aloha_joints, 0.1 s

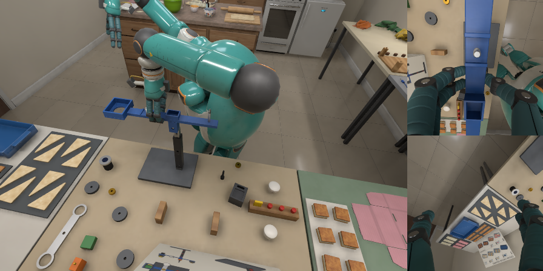R joints 115 100 -62 116 117 -107 -36, 330 -334 454, 27 -2 -96, 9 100 0, 126, tips 0 -75 146, 12 74 147, -12 74 147. L joints 126 62 -85 115 124 -87 123, 335 102 353, 0 1 -100, -70 -71 0, 24, tips 0 21 145, 12 -20 146, -12 -20 147. Torso joints 486. Base. Camera 518 600 805, -41 -55 -73, -83 56 4
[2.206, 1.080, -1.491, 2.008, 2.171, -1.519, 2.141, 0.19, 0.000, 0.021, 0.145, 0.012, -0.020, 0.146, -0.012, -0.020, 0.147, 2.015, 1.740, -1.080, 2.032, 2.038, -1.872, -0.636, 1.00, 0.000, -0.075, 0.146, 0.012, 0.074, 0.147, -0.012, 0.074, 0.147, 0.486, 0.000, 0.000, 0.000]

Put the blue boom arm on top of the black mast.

[2.217, 1.057, -1.476, 2.049, 2.183, -1.486, 2.205, 0.07, 0.000, -0.001, 0.135, 0.012, -0.003, 0.140, -0.012, -0.001, 0.140, 2.015, 1.737, -1.081, 2.031, 2.037, -1.872, -0.635, 1.00, 0.000, -0.075, 0.146, 0.012, 0.074, 0.147, -0.012, 0.074, 0.147, 0.486, 0.000, 0.000, 0.000]
